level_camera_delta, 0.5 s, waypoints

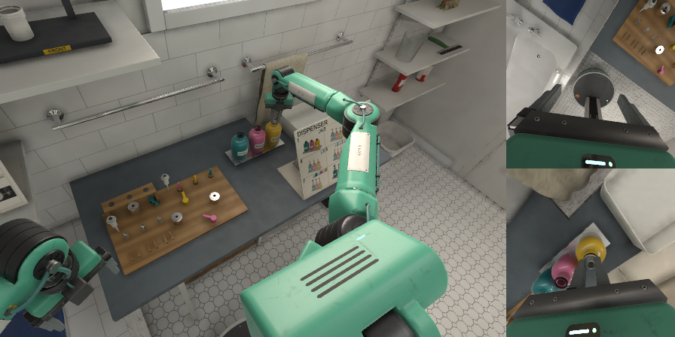R 163 800 938, 0 100 0, 100 0 5, 18. L -269 585 143, 0 100 0, 54 0 84, 110. Base. Camera 957, 6 78 63, 100 -8 0

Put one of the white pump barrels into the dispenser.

R500500500499500500511 L500500501 B500501501
